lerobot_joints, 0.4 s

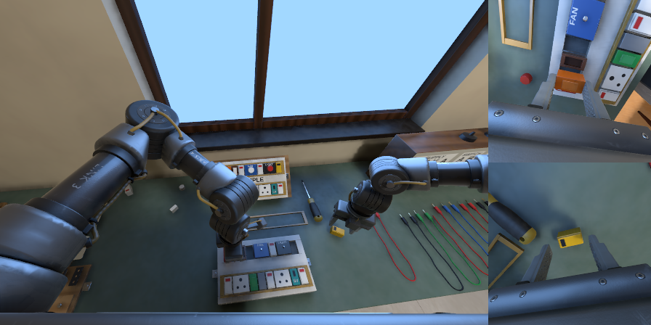R joints 87 52 -122 117 -59 -17 -5, 394 -359 59, 0 0 -100, -43 -91 0, 60. L joints 87 -5 -115 123 -70 -17 -48, 305 31 94, 0 -1 -100, -99 -11 0, 43. Torso joints 791. Base. Head 0 48. Camera 129 0 705, 67 0 -74, 0 -100 0
{"right_j1.pos": 86.8, "right_j2.pos": 52.5, "right_j3.pos": -122.4, "right_j4.pos": 116.9, "right_j5.pos": -59.0, "right_j6.pos": -16.7, "right_j7.pos": -4.6, "right_grip.pos": 55, "left_j1.pos": 86.7, "left_j2.pos": -4.5, "left_j3.pos": -115.5, "left_j4.pos": 123.2, "left_j5.pos": -70.0, "left_j6.pos": -16.7, "left_j7.pos": -48.0, "left_grip.pos": 39, "t1.pos": 790.8, "forward.pos": 0.0, "left.pos": 0.0, "turn_left.pos": 0.0, "pan.pos": 0.1, "tilt.pos": 48.0}

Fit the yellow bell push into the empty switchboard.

{"right_j1.pos": 83.1, "right_j2.pos": 51.9, "right_j3.pos": -122.7, "right_j4.pos": 114.1, "right_j5.pos": -56.0, "right_j6.pos": -18.5, "right_j7.pos": -7.7, "right_grip.pos": 55, "left_j1.pos": 83.6, "left_j2.pos": -5.2, "left_j3.pos": -117.7, "left_j4.pos": 119.2, "left_j5.pos": -69.6, "left_j6.pos": -17.8, "left_j7.pos": -50.8, "left_grip.pos": 30, "t1.pos": 790.9, "forward.pos": -0.2, "left.pos": 0.0, "turn_left.pos": 0.0, "pan.pos": 0.0, "tilt.pos": 48.0}
